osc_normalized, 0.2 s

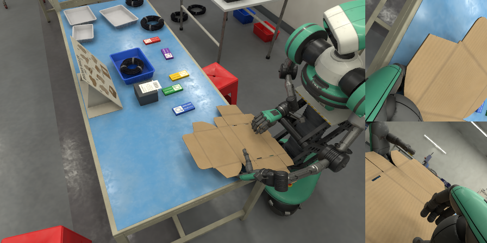R 371 -8 792, 59 5 -80, 80 8 60, 33, tips 15 21 124, 21 70 125, 4 69 125, -12 71 122, -28 73 109. L 582 112 832, -7 -99 -9, -57 -3 82, 93, tips 15 7 124, 21 -101 125, 4 -101 125, -12 -102 122, -28 -101 104. Base. Camera 1055 564 1794, -26 -59 -76, -92 39 1

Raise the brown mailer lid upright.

[0.158, -0.074, -0.063, 0.009, -0.028, -0.117, 0.46, 0.001, 0.019, 0.000, 0.000, -0.021, 0.000, 0.000, -0.016, 0.000, 0.000, -0.021, 0.000, 0.000, -0.021, 0.000, -0.002, 0.004, -0.002, 0.000, 0.001, -0.007, -0.94, 0.000, 0.000, 0.000, 0.000, 0.000, 0.000, 0.000, 0.000, 0.000, 0.000, 0.000, 0.000, 0.000, 0.000, 0.000, 0.000, 0.000, 0.000]
